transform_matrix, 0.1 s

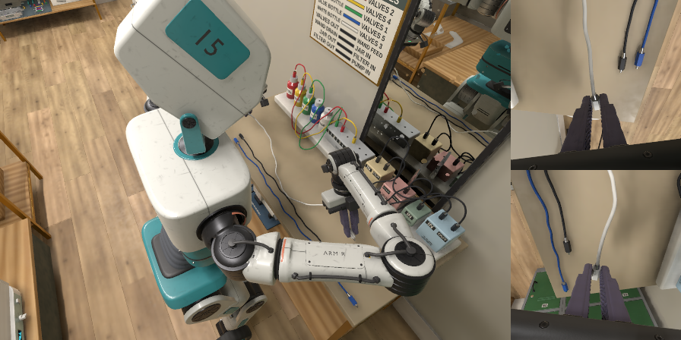R 419 -239 121, 9 -38 -92, 97 -18 16, 13. L 401 408 114, 6 36 -93, -97 -21 -14, 13. Base. Camera -33 -473 942, 29 55 -78, 88 -48 -1
right matrix: 0.228 0.970 0.087 0.419 0.908 -0.180 -0.378 -0.239 -0.351 0.165 -0.922 0.121; gripper: 0.013
left matrix: 0.245 -0.968 0.056 0.401 -0.908 -0.209 0.362 0.408 -0.339 -0.139 -0.930 0.114; gripper: 0.013
base: 0.000 0.000 0.000

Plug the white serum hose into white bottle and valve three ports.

right matrix: 0.332 0.933 0.139 0.432 0.916 -0.284 -0.285 -0.198 -0.226 0.222 -0.948 0.131; gripper: 0.000
left matrix: 0.334 -0.937 0.105 0.418 -0.919 -0.299 0.256 0.390 -0.209 -0.182 -0.961 0.137; gripper: 0.000
